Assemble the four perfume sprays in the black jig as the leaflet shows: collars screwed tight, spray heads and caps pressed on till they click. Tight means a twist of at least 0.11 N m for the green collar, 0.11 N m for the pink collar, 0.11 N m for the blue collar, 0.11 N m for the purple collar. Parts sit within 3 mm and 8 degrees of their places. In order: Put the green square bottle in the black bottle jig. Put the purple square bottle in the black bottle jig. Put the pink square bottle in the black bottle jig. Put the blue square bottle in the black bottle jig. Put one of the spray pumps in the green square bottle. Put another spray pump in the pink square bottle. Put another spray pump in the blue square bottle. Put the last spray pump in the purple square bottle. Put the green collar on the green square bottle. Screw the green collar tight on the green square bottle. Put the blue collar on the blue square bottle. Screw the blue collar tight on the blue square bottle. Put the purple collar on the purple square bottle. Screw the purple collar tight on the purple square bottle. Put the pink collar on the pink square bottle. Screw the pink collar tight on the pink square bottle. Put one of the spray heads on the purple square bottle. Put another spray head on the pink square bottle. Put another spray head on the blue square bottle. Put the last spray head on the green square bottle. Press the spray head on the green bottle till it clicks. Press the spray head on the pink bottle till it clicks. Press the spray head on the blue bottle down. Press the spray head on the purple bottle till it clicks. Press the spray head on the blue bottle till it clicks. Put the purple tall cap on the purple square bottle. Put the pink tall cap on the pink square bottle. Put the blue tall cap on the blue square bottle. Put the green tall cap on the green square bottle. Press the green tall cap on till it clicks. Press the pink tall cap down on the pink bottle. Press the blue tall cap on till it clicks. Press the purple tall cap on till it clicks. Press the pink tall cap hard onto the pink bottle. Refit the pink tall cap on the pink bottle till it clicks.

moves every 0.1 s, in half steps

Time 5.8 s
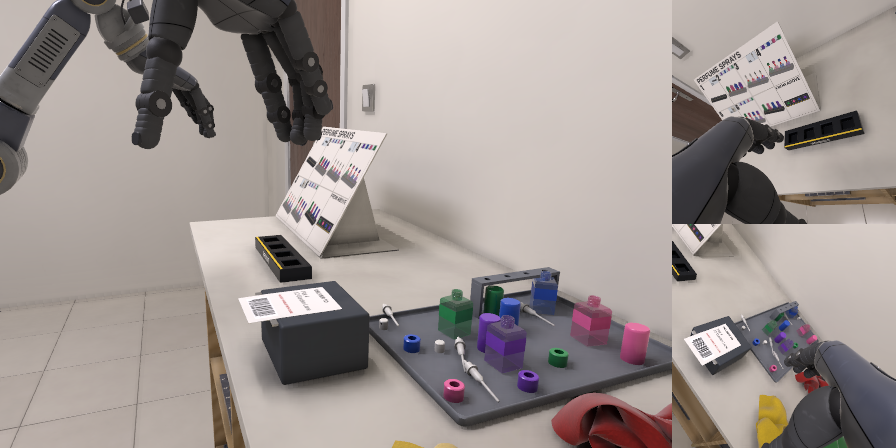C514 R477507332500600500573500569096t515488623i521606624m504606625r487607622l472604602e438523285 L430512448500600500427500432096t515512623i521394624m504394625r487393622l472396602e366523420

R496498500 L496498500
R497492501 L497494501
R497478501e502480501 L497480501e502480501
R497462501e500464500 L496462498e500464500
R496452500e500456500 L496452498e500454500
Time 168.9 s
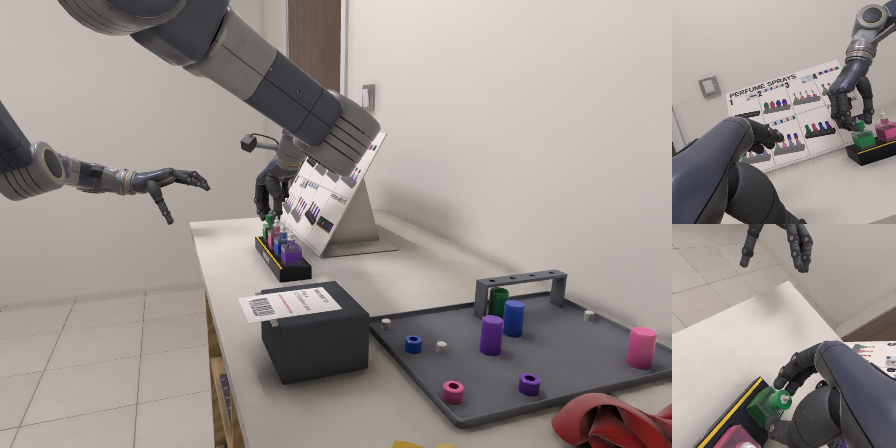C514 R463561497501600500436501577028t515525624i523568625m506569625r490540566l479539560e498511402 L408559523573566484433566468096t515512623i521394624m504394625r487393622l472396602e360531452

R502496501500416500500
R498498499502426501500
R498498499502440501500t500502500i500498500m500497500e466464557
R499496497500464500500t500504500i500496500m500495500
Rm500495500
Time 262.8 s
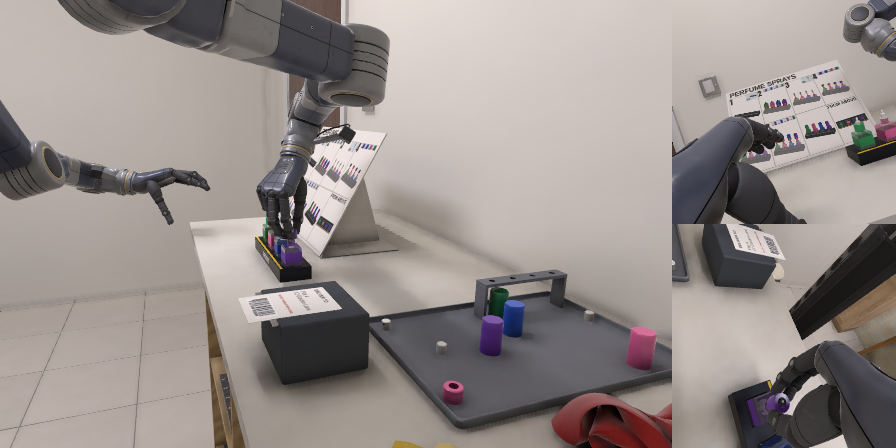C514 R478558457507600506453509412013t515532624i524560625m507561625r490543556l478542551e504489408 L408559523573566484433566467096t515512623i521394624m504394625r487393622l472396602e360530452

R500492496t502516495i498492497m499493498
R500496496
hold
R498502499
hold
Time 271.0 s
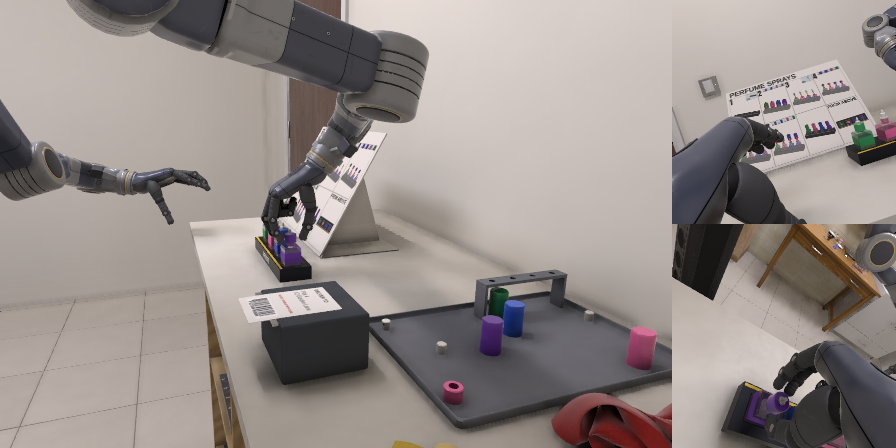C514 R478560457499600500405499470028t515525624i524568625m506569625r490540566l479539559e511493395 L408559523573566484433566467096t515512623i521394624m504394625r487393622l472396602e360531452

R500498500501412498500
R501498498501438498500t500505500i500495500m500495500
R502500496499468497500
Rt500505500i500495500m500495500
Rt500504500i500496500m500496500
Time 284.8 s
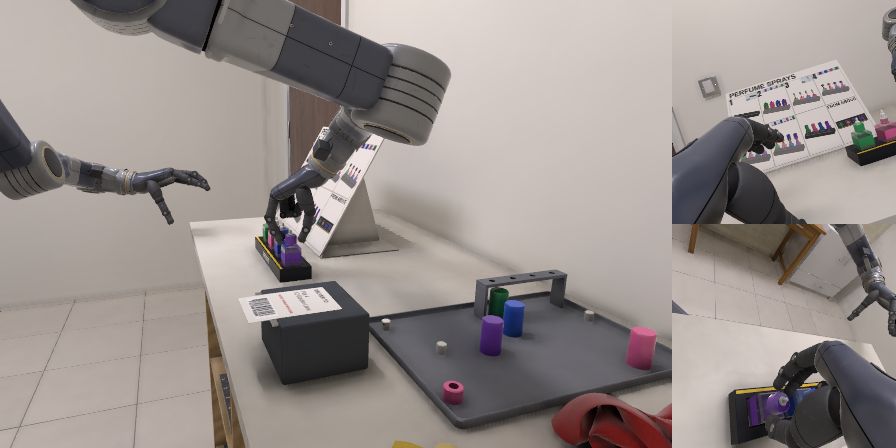C514 R478561457500600500401500517027t515526624i524568625m506569626r491540566l479539560e515499378 L408559523573566484433566468096t515512623i521394624m504394625r487393622l472396602e360530452

R499498502500388500500
R500498500501388498500e461464617
R498498499501396498500
R500498500500418500500e459472578
R501500498498446499500t500504501i500497501m500494500
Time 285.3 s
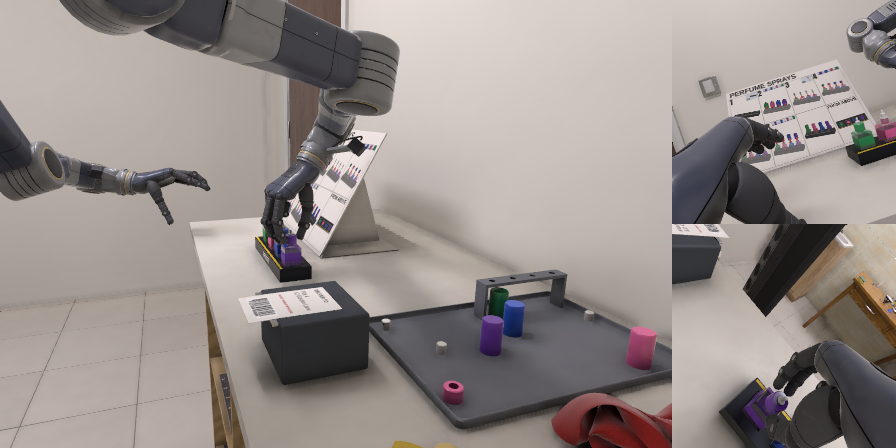C514 R477560457499600500425499433027t515526624i524568625m506569626r491540566l479539560e506492404 L408559523573566484433566468096t515512623i521394624m504394625r487393622l472396602e360530452

R501498498499474497500
R499498497501492498500t500504500i500495500m500494499
Rt500503499i500497499m500498499
Rt501513496i499493498m500494498r499500499l500500499
R499500497t502523492i498489497m500489496r499500497l500500497
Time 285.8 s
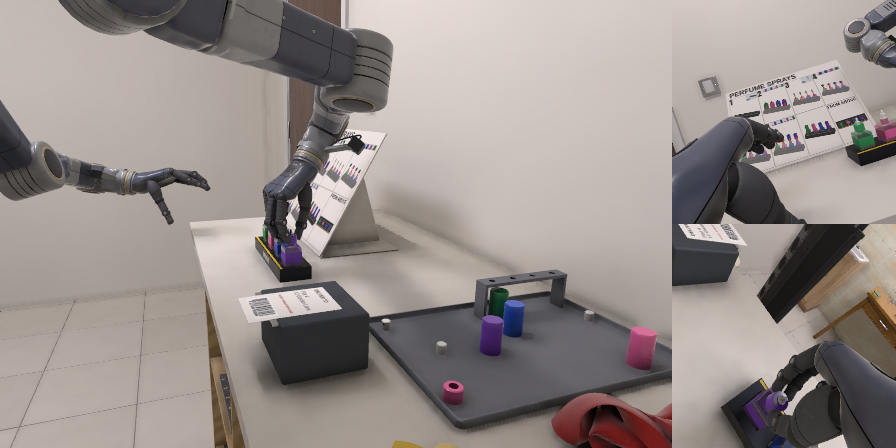C514 R477560457500600500430500428015t515532624i524563625m506561625r490540565l479539559e504491407 L408559523573566484433566468096t515512623i521394624m504394625r487393622l472396602e360530452

Rt504532486i497483494m499484493
Rt504530487r500500497l501500497
Rt503528488i498485494m499486493r500500497
Rt503524490i498486495m500488494l501501498
R501500498500508500500t502521492i498488496m500490495r500500497l500500498
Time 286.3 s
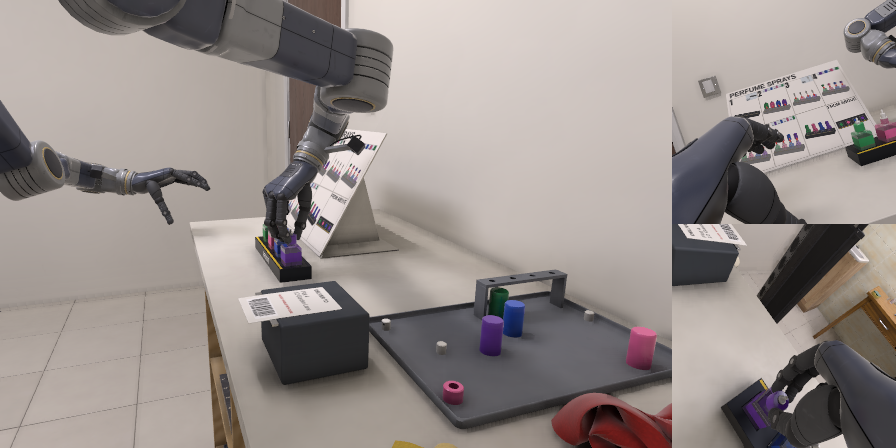C514 R477560457500600500430500429013t515533624i524562625m506560625r490540561l479540555e504491407 L408559523573566484433566468096t515512623i521394624m504394625r487393622l472396602e360530452

R499500497500530500500t502519493i498490497m500491496l500500498
R499500497500558500500t502517494i499491497m500492496r500501497l500500498e525510461
R500500496501584498500t502515495m500493497l500501498
R500500496500602500500t501514495i499492497r500501498l500501498
R500500496502610501500t502514496r500501499e539524392
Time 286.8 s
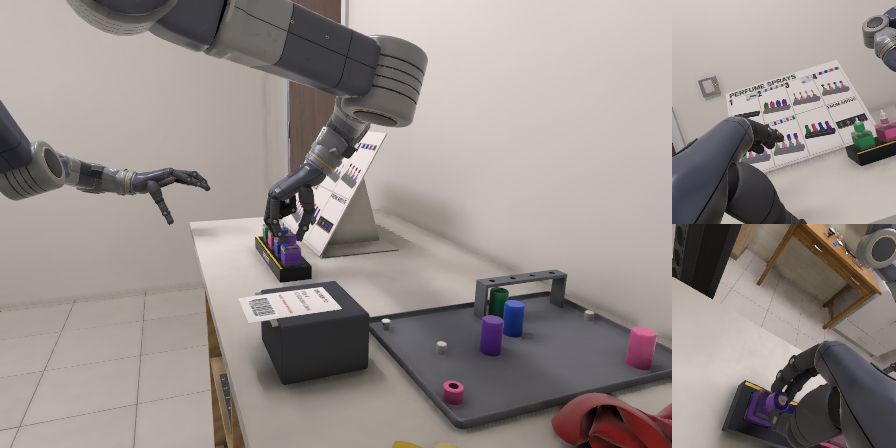C514 R478561457500600500400500491013t514533624i524561625m506561625r490541557l478541552e512495392 L408559523573566484433566468096t515512623i521394624m504394625r487393622l472396602e360530452

R497500496500612500500t502516495r500501499l500501499
R497500496500612500500t503519494i498491498m500491497r500501499e523508397
R496500498500606500500m500491496r500501499
R496500498500590500500e514482439
R496500498500576500500t504517494i498492497m499492496
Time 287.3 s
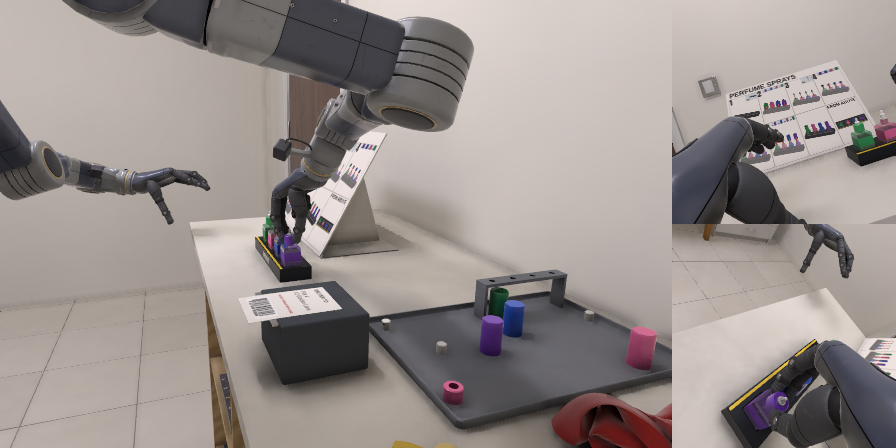C514 R478561457500600499435501576013t514532624i524561625m507561625r490542556l478542551e519495367 L408559523573566484433566468096t515512623i521394624m504394625r487393622l472396602e360530452

R496500495500572500500t504514496i498494498m499493498r499501500e502496470
R495500497500572500500m499494498e485544467
R494500499500572500500i499494498e474572473
R496502498500574500500t503514496
R498502499500586500500
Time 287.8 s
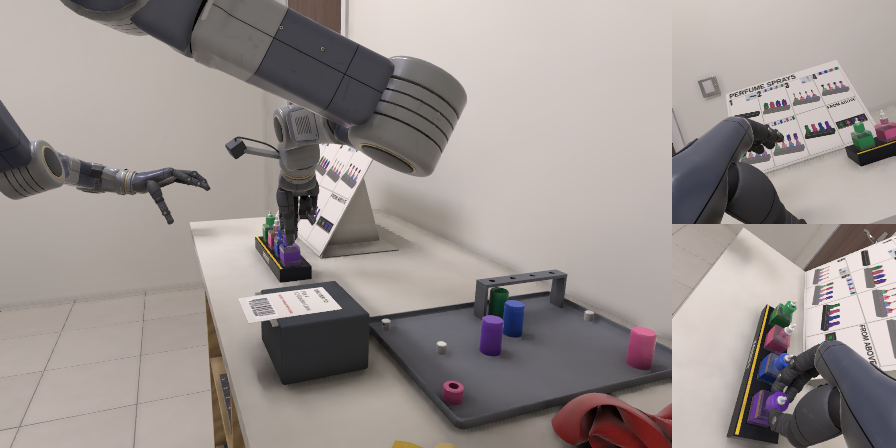C514 R477561456499600500489500599014t515532624i524562625m505560625r489543556l478542551e515505360 L408559523573566484433566468096t515512623i521394624m504394625r487393622l472396602e360530452

R499500502498598499500t503513496
R499500502498606499500e441584557
R497502501498610499500
R498502499496614498500e441548600
R499504497496612498500e446526607
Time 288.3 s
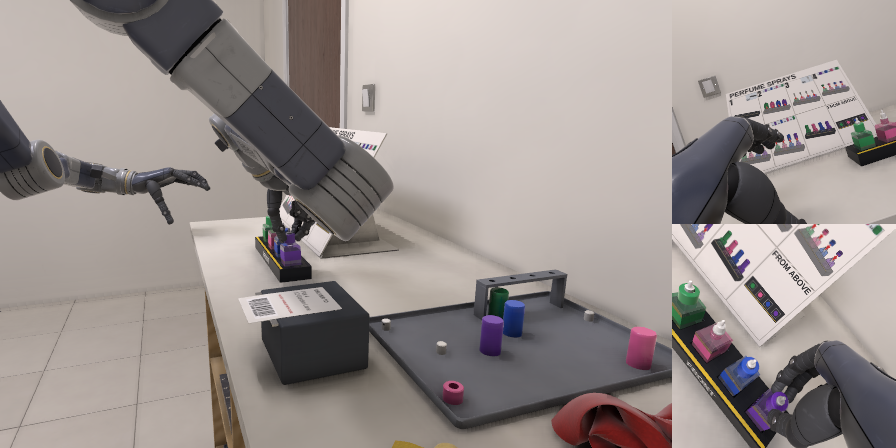C514 R477560457499600501583501556014t515532624i524562625m505560625r489543556l478542551e499525374 L408559523573566484433566468096t515512623i521394624m504394625r487393622l472396602e360530452

R497502496497592496500
R497502496496568498500t502514496
R498502495496538500500
hold
R498502495500502500500
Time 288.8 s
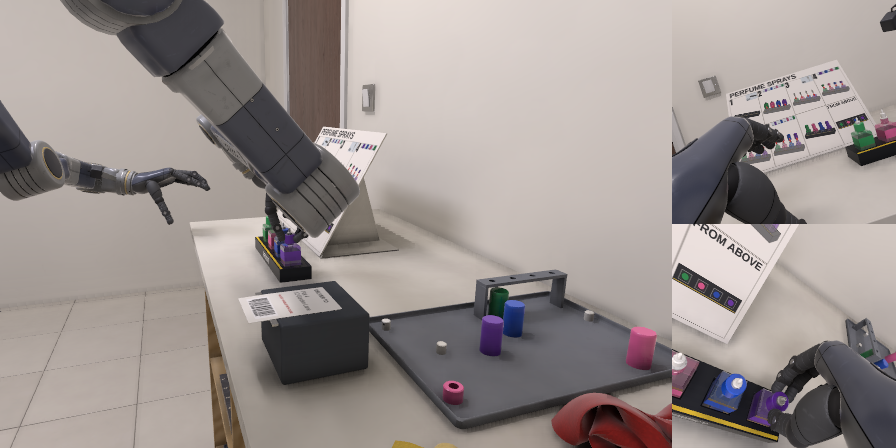C514 R477561457500600500599500517013t515532624i524562625m505560625r489543556l478542551e491528388 L408559523573566484433566468096t515512623i521394624m504394625r487393622l472396602e360530452

R499502497500500500500
hold
Rt502511497i499494498m500495498
Rt501504499i500498499m500498499
Rt500499500i500501500m500501500
Rt500498500i500502500m500502500
R499500497t500497500i500503500m500503500
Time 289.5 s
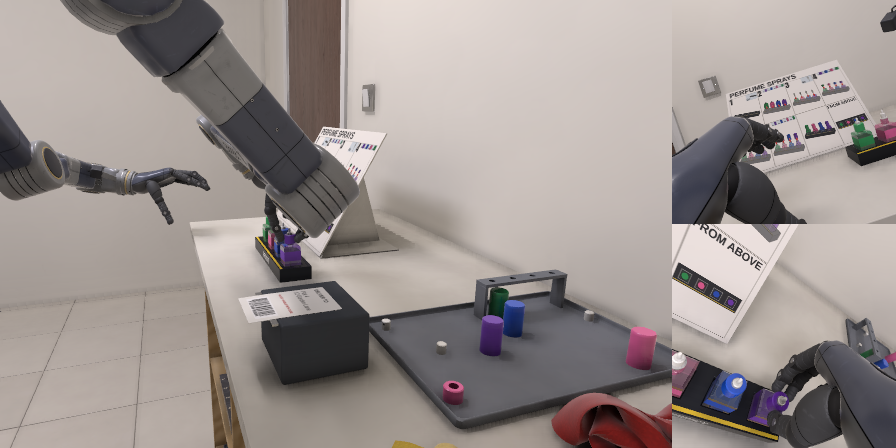C514 R477561457500600500599500517017t515531624i524563625m505562625r489543556l478542551e491528388 L408559523573566484433566468096t515512623i521394624m504394625r487393622l472396602e360530452

Rt500496500i500504500m500504500
Rt500496500i500504500m500505500r500500503l500500502
Rr500498506l500499503
Rm501502500r500499503l501497504
Rt501499500r500498505l501498505
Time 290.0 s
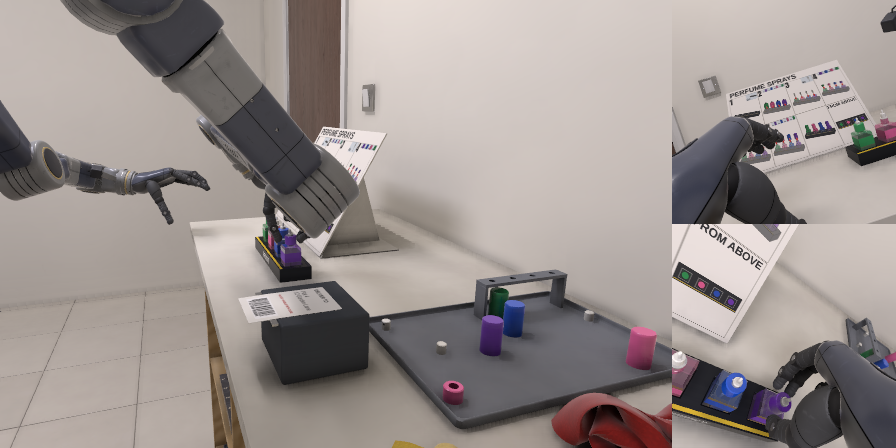C514 R477561457500600500598500517027t514526624i524568625m506568625r490542561l478539555e490528388 L408559523573566484433566468096t515512623i521394624m504394625r487393622l472396602e360530452

R499498497500498500500r500499505l500500503
R499498497500480500500l501500503e515492488
R499500497500456500500l501500502
R501500498500426500500e546484438
R502498496502402501500l500500501
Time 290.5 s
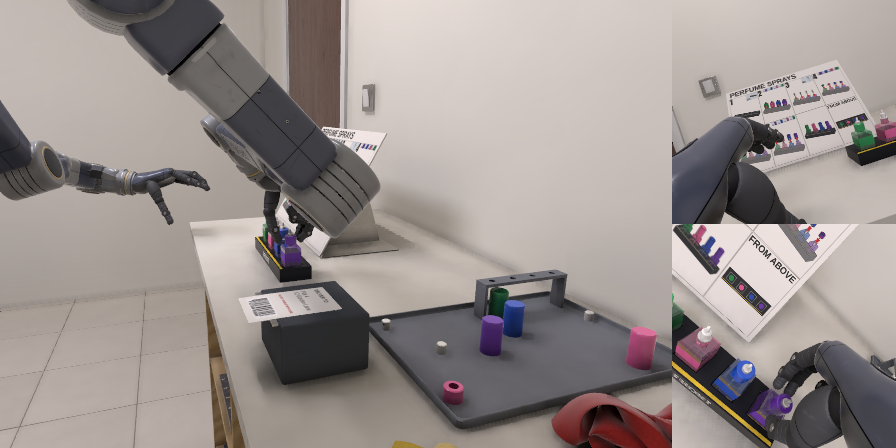C514 R477561457500600499583501556027t515526624i524568625m506568625r490541566l479539559e496526380 L408559523573566484433566467096t515512623i521394624m504394625r487393622l472396602e360530452

R500496496502390501500e566456406
R498498495502388501500
R500498496500392500500e562422433
R499498497502396501500
R501498498502408501500
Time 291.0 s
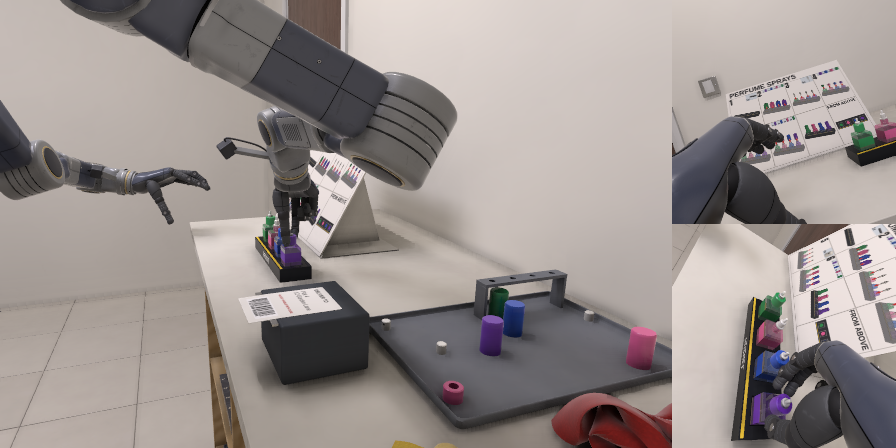C514 R477561456501600499497501600027t515526624i524568625m506568625r490541566l478539559e513509361 L408559523573566484433566468096t515512623i521394624m504394625r487393622l472396602e360530452

R503498499501422503500
R503496499501430503500
R502496501502430501500
R502496501502430501500
R501496503502428501500
